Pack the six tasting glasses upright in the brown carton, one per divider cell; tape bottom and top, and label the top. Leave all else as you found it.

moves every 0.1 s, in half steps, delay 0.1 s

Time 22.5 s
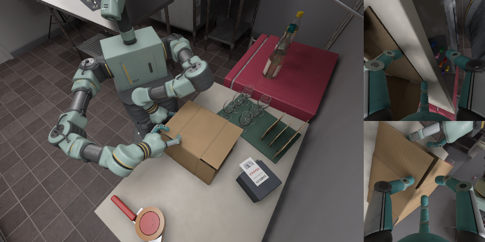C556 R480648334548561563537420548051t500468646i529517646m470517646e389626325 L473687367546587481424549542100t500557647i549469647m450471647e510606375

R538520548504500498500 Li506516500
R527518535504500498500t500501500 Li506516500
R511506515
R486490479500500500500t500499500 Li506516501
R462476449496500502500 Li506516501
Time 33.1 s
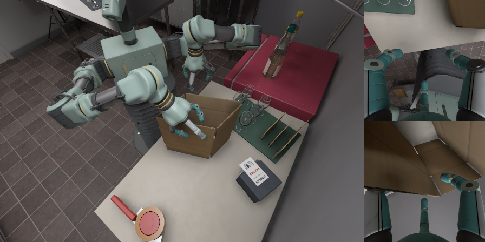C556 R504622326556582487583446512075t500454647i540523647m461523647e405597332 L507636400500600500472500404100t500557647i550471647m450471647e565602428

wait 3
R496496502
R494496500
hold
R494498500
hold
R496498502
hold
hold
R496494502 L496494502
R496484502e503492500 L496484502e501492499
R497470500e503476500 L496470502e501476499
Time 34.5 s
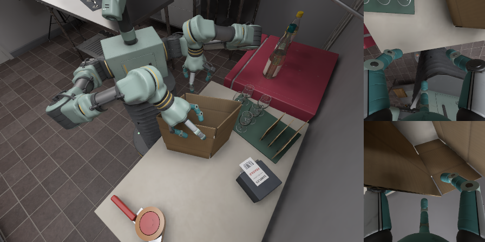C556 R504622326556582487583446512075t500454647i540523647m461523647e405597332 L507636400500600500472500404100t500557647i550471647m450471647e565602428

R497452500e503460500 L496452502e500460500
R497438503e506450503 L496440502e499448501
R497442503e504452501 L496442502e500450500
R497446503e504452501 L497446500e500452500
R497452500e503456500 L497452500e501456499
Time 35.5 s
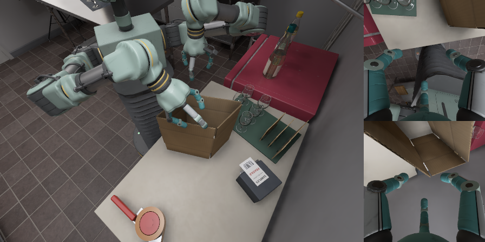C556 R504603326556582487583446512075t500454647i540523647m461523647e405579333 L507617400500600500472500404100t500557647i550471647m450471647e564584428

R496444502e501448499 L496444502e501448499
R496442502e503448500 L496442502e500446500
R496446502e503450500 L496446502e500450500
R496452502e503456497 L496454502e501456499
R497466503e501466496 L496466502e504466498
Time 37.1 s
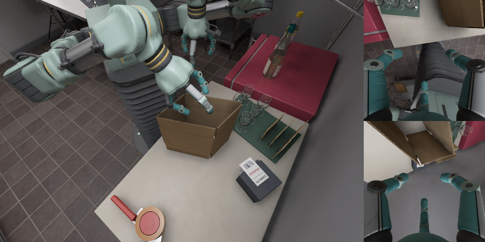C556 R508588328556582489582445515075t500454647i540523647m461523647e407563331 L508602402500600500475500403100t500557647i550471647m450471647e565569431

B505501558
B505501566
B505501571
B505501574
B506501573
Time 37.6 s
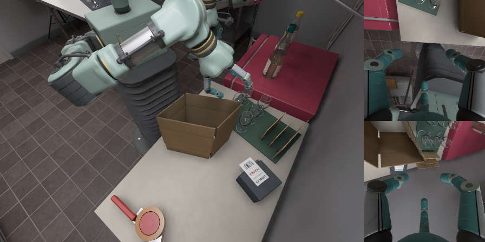C556 R535589348557582502577446534075t500454647i540523647m461523647e434563328 L518602420500600500498500400100t500557647i550471647m450471647e567569458

B506500568
B505500560
B504500550
B503501538
B502500524
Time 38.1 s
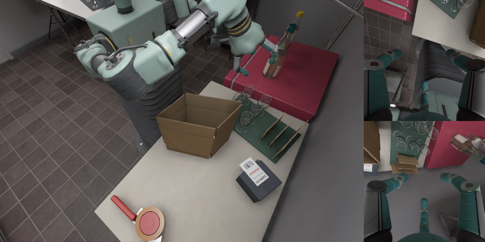C556 R556589372555582514568446550075t500454647i540523647m461523647e463563330 L523602438500600500521500402100t500557647i550471647m450471647e562569488

hold
hold
hold
hold
hold
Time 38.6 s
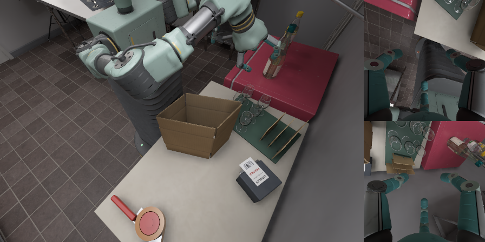C556 R558588375555582516566446552075t500454647i540523647m461523647e468563331 L523602440500600500523500403100t500557647i550471647m450471647e560569493

hold
hold
hold
hold
R459504482496496502500t500495500i504502500m496503500 L501500455499496501500t500495500i496502500m504503500
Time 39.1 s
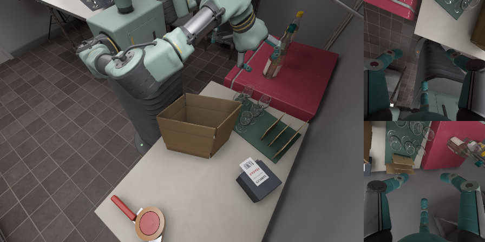C556 R558589375555582516566446552075t500454647i540523647m461523647e469563331 L524602441500600500523500403100t500557647i550471647m450471647e560569493

R423510466492490503500t500494500i505503500m494504500 L507502412497494503500
R396514451489488506500m495503500 L509504376499490504500i496502500m504503500
R385516445488486508500t500497500 L510504364499490504500i496502500m504502500
R384518446486486509500 L510504364497490503500i497502500
R386518450486486509500 L512504368496490504500t500499500
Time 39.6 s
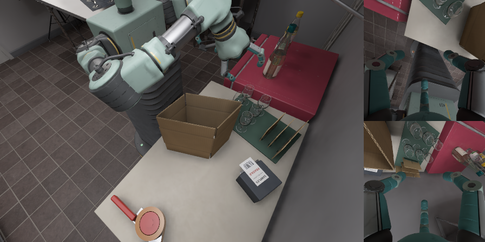C556 R542591367551585514564451559087t500448647i544526647m456526647e458564322 L526603421497600500528500404089t500553647i546474647m454474647e561568479

R386516453486486509500 L515504370496490504500t500501500m502501500
R387516455486486509500 L515504370496488504500t500495499i492505499m509505499
R387516452486486509500 L515504368494488503500t500498500i499500500m501500500
R387518452488484508500 L513504366494488503500t500494500i494503500m506503500
R386518450488486508500 L513506366496490502500t500501500i503498500m496498500
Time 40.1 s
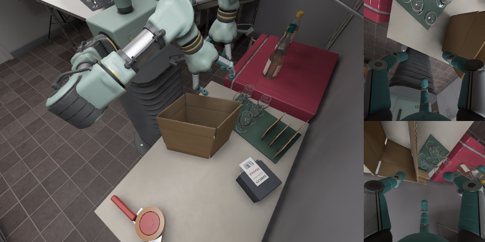C556 R518596357545589511560461570087t500448647i544526647m455526647e440564312 L529604393494600497536500407080t500550647i541476646m460477646e558568458

R386518450488486508500 L513504369497490503500t500501500m497498500
R387516452486486509500 L513504369496490504500i504498500e452504392
R389518453486486509500 L515504370496488504500e445508394
R393522457486486509500 L515504370494488503500
R403528461488488508500 L515508376494490503500
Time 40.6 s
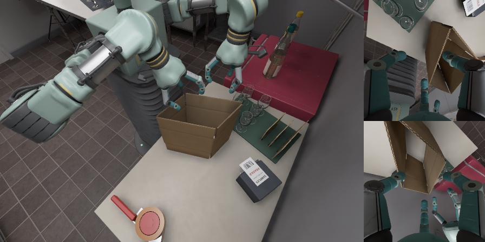C556 R494600346539592507554471579087t500448647i544526647m455526647e418567306 L531606364490599495543500410084t500550647i543475646m457475646e549568436

R429542471490490505500 L512522397496492502500
R457552485 L509536425496494502500
R481544497 L505532459
hold
L503504500
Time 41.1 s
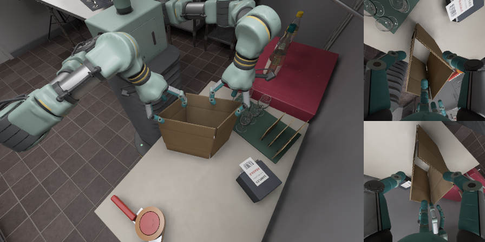C556 R482609341537593504550476583087t500448647i544526647m455526647e404572304 L533611345489599493547499412084t500550647i544475646m457475646e537570419

hold
hold
hold
hold
hold
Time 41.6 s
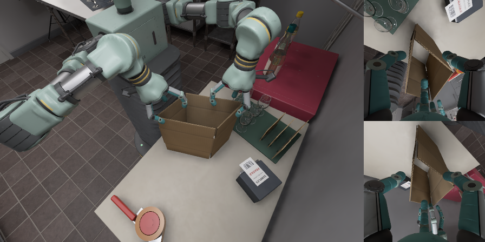C556 R482609341537593504550477583087t500448647i544526647m455526647e403573304 L533611345489599492548498412084t500550647i544475646m457475646e537570419

R503498506
hold
hold
hold
hold
R497532506 L495532506
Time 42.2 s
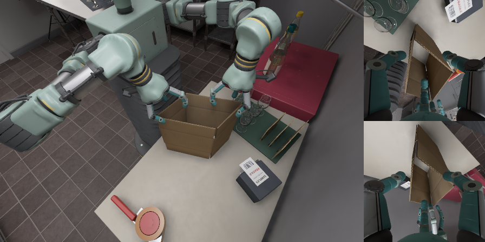C556 R483609341537593504550477583087t500448647i544526647m455526647e404573304 L534611345489599492548498412084t500550647i544475646m457475646e537570419

R497562506e496526496 L492562506
R509562505e507526495 L482562508
R523534502 L474534508501500501500
R531510493 L465506517503500506500
R532500483 L463496529505500510500
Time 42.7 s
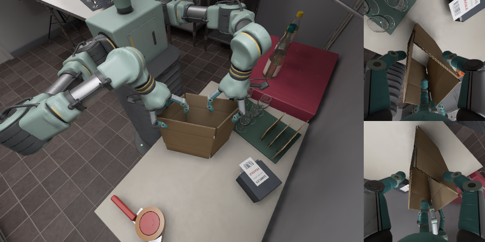C556 R484618341536593504550477583087t500448647i544526647m455526647e404576303 L531620346489599493548498412084t500550647i544475646m457475646e540577419

R531500477 L463494534508500512500
R534504477 L463498532509502514500
R537510480 L463504526509502514500
R539516481i492500501 L459510522508502515500t500495500
R540524485499502499500i490499501 L457518518506502514500t500492500
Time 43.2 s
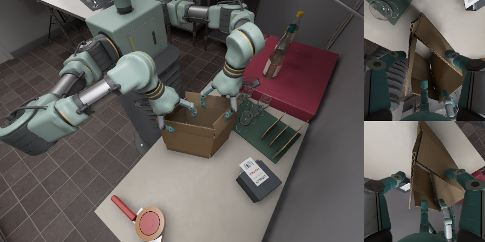C556 R491619337536593505550476583093t500448647i553526646m455526647e408577303 L525620351482598497548506413088t500556647i544475646m457475646e542578421

R541528491i487499501 L458526513t500490500
R538534497i485498501 L461532508505504507500t500489500
R534536498i482498501 L463536505t500488500
R528536501i481497501 L468536503t500487499
R523532502i480495501 L473534506t500492500i498501500m502501500
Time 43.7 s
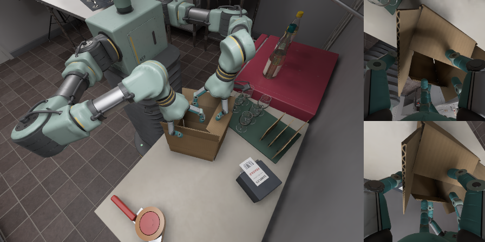C556 R498624335535593506550476583094t500448647i553529646m455526647e414580302 L518624352477597499548510413088t500556646i544475646m457475646e542583421

R514524502i480493501 L482524505t500491500i491505499m508505499
R506510503i484493500 L492512503t500498500i500500501m499500500
R493486505 L506488500i502499500
R481464509 L517468496t500498501
R469452513i499498500 L528456493500500500500t500498501i502499500e487466491
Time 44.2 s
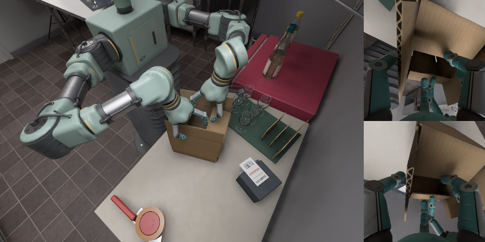C556 R500628335536593505550476583082t500448647i534525647m455526647e416582302 L515628352477597500547511412083t500551646i542475647m458476646e542585420

R462450515499498501500i503500500 L534452493500498497500e485468492
R462456503498482509500i506501500 L530458500500484492500
R467462489498464514500i508501500 L522462506502468489500
R473474476498450520500i509501500 L516472512502456486500
R476484473498446520500i508501500 L513482512502454486500t500501500
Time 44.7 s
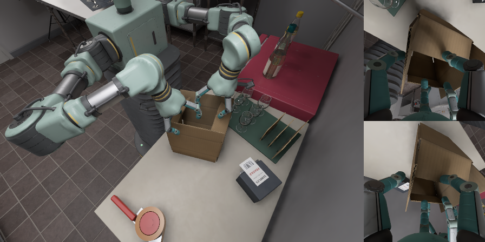C556 R493619336533594506544479587083t500448647i537525646m455526647e412577303 L521620351480598499553510416084t500549647i544474647m456475646e541579420

R482492481499460516500 L508490510502466489500
Ri503501500
hold
R499498501499498501500 L499498504
hold
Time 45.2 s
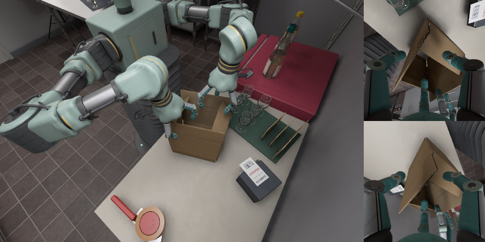C556 R490618332521597513523482596088t500448647i545526646m455526647e412574303 L523618352487599496571507430085t500550647i544474647m456475646e542577422

hold
hold
hold
R499496504
L500498506
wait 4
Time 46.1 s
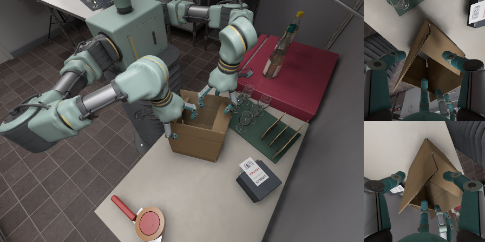C556 R490618332520597513523483596088t500448647i545526646m455526647e412574303 L523618352487599497571507429085t500550647i544474647m456475646e542577422

R503508503500502500500t500505500i496497500m504498500 L499508504500502500500
R507518504500504500500 L496518504500504500500
R517524499t500505500i496497500m504498500 L488524508
R528522496i496498500m504497500 L476522511499502501500
R538518491t500510498i487493498m513492498 L465520509
R542520492t500504499i496498499m504497499 L459518503500500503500
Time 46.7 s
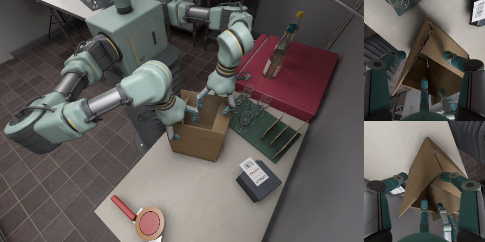C556 R492621331521597512525483595078t500453647i541523646m459524647e414575303 L522621353487599497569507428085t500550647i544474647m456475646e543580422

R542528492t500499500i501501500m498501500 L455526499
R539538492i504504501 L456538498t500499499
R529544494i503503501e528518501 L465548500498500490500
R521542498i501503501 L470550503495502479500
R513528501i499502501 L479540502493502478500
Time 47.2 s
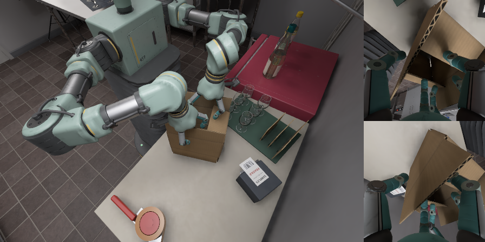C556 R500628329520597513524482595076t500455647i541522646m461522647e421578303 L514628352487599497570506429086t500551646i544474647m456475646e542586420

R507508501499500501500 L485524505495502485500t500498500
R500468503505500515500i497501500 L492512503
R496424504511500529500 L496504504500500497500
R493384499516500528500i498499500 Lt500497501
R491368489515500516500
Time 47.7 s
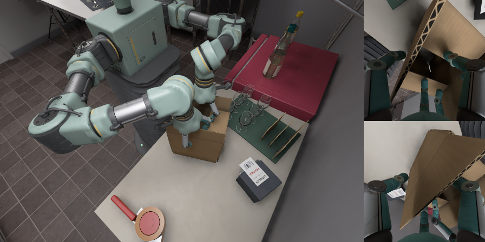C556 R501627328513598515526482595076t500454647i540524647m461522647e425576305 L511633352498600493569496428085t500551646i544474647m457476646e541588419

R485382462514500505500 Lm500499501
R483412439515500498500i500499500 L499502504
R483468417514500496500
R489522411513500495500
R498572436508500497500 Lm499498501
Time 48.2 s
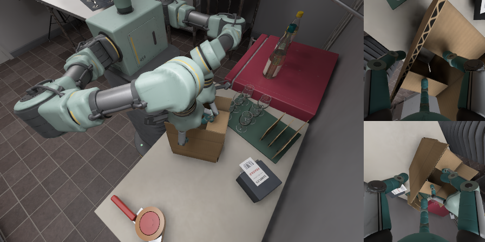C556 R499607320507596526527473592075t500454647i539523647m461522647e425565307 L511633352498600493570496428085t500551647i544474647m457476647e541588419

R507596469
R508578494
R506542503 Lm498498500
Lm498498500
hold
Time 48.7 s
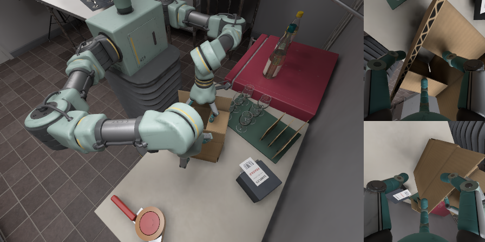C556 R499621311509595530526469591075t500454647i539523647m461522647e425574305 L511633352498600493570496428084t500550647i544474647m457475647e541588419

hold
R506500527500498500500
R512502549500496500500 Lt500499499m498498500
R518500570
R518498573
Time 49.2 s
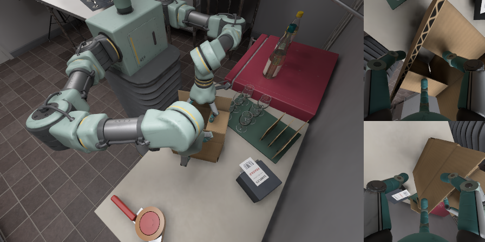C556 R500622314509595530526469592075t500454647i539523647m461522647e425574305 L511633352498600493570496428085t500550647i544474647m457475647e541588419

R516502569
R514512562i500502500 L499500504496500502500
R511522553m500502500 L502492507478500507500t500501501i498501500
R511532548i500505500 L503482511454500512500m498500500
R509538541i500506500m500504500 L507474519433500517500i494503500e564606596
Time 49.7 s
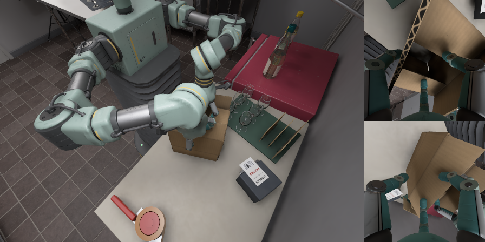C556 R503623326509595530525469592073t500454647i539519646m461520646e429576305 L511633353497599490569495428088t500549646i549473647m456473647e543589421

R509542535i501506501m500504501 L508468526418500522500i492503500m500501500
R506548529i500506501 L510468531412500523500i491504500m501501500
R504550522i500506501 L510472531416500521500i490504500
R502538515i500506501m499503501 L508480524440498516500i490505500m501501500
Ri500505501 Li490505500m501501500
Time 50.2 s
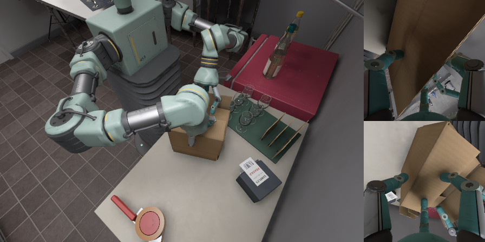C556 R505631332508595530525468592074t500454647i539522646m461522646e430580305 L512627356484580442572469438088t500550647i547473646m455474647e554614442

Li491505500
Rm498503501 L499494499494500500500i491505500
Ri500499500
hold
Ri500498500 Li492504499
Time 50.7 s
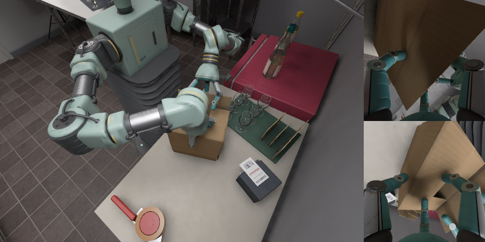C556 R505633333509595530525468592077t500454647i539527647m461524647e431582305 L512626357481570431573463443085t500550647i544475647m456475647e554622449

Ri500498500
Ri500497500m498501500 L498472509507498498500t500509500i501499500m493496500
L490434520520498496500t500517500i511493501m486492500
R499504501499498501500i500497500 L477402541534496493500t500524500i522488501m479488500
Rm498500500 L459392566543498491500t500523499i523487500m481489500
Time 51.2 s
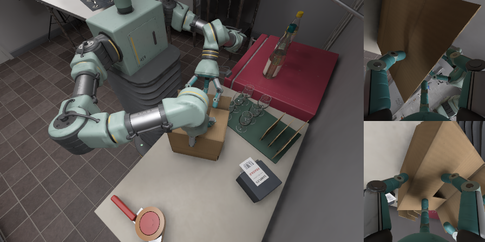C556 R506633333509595531525468592077t500454647i539525646m461525647e431582305 L511620359482574435574466441103t500562647i548472648m447469647e555617447

Ri500496500m498499500 L445410591549498488500t500513500i519490499m485492499
L433440609552500488500t500506500
Ri500495501 L425488616552500488500t500504500
Rm499498501 L419540605549500488500
Ri501495501 L417578576539500490500t500501500e470510443
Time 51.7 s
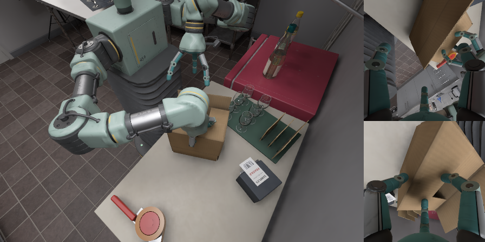C556 R505633333508595531524468592077t500454647i539524647m460524647e431582305 L499608379490593464572481433142t500582647i571459647m429459646e554586439

L416598542525500493500
L428578505t500499500
Ri501495500m500498500 L448534471503502500500
R497504500 L466500448494502503500
L477494439489500503500
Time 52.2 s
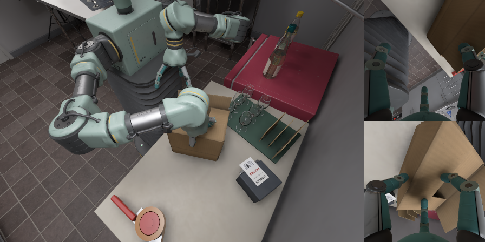C556 R506633333508595531524468592076t500454647i539523647m460523647e431582305 L485623384494597477571488431142t500582647i571459647m429459646e547590426

Ri501496500m500499500 L483506439485500505500
Rm501500500 L484518440483502504500
Rt500502500i502501501m501501500 L484530440482502505500
L483540441482504505500t500502499
Rt500504500i503503501 L485550446482504505500t500503499
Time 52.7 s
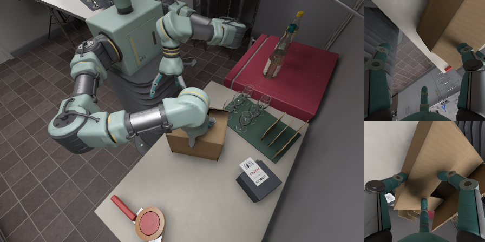C556 R505633333508595530524469592076t500451647i540516646m460522647e431582305 L481626371492594468573483433142t500580647i571459647m429459646e543593421

Rt500505500i503504502 L488556454483504504500
Rt500505500i502505502 L491550468486502504500
Ri502505502
Ri501506501
Ri501506501 Lt500499500
